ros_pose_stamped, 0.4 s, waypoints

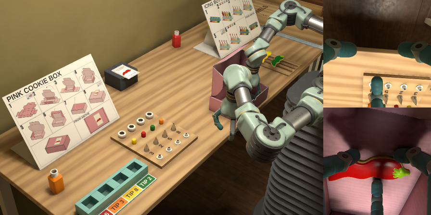R 432 25 20, 8 0 -100, -94 34 -8, 53, tips 0 -34 145, 29 17 146, -31 18 147. L 279 410 140, 0 0 -100, -59 81 0, 59, tips 0 38 139, 32 -19 139, -32 -19 139. Base. Camera -294 1496 1123, 52 -62 -59, -77 -64 1
right_pose: {position: {x: 0.4316, y: 0.0249, z: 0.0195}, orientation: {x: -0.573, y: 0.819, z: -0.025, w: 0.033}}
right_gripper: {position: 0.0527}
right_thumb: {thumb_x: 0.0000, thumb_y: -0.0336, thumb_z: 0.1453}
right_index: {index_x: 0.0290, index_y: 0.0166, index_z: 0.1459}
right_middle: {middle_x: -0.0313, middle_y: 0.0179, middle_z: 0.1466}
left_pose: {position: {x: 0.2787, y: 0.4103, z: 0.1398}, orientation: {x: 0.307, y: -0.952, z: 0.000, w: 0.002}}
left_gripper: {position: 0.0591}
left_thumb: {thumb_x: 0.0000, thumb_y: 0.0380, thumb_z: 0.1393}
left_index: {index_x: 0.0321, index_y: -0.0189, index_z: 0.1391}
left_middle: {middle_x: -0.0323, middle_y: -0.0189, middle_z: 0.1392}
base: {forward: 0.0000, left: 0.0000, turn_left: 0.000}

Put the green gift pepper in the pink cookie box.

right_pose: {position: {x: 0.4244, y: 0.0242, z: 0.0852}, orientation: {x: -0.573, y: 0.819, z: -0.025, w: 0.034}}
right_gripper: {position: 0.0565}
right_thumb: {thumb_x: 0.0000, thumb_y: -0.0356, thumb_z: 0.1463}
right_index: {index_x: 0.0322, index_y: 0.0181, index_z: 0.1465}
right_middle: {middle_x: -0.0311, middle_y: 0.0180, middle_z: 0.1466}
left_pose: {position: {x: 0.2789, y: 0.4102, z: 0.1399}, orientation: {x: 0.307, y: -0.952, z: 0.000, w: 0.002}}
left_gripper: {position: 0.0593}
left_thumb: {thumb_x: 0.0000, thumb_y: 0.0374, thumb_z: 0.1388}
left_index: {index_x: 0.0321, index_y: -0.0185, index_z: 0.1390}
left_middle: {middle_x: -0.0327, middle_y: -0.0185, middle_z: 0.1387}
base: {forward: 0.0000, left: 0.0001, turn_left: 0.000}
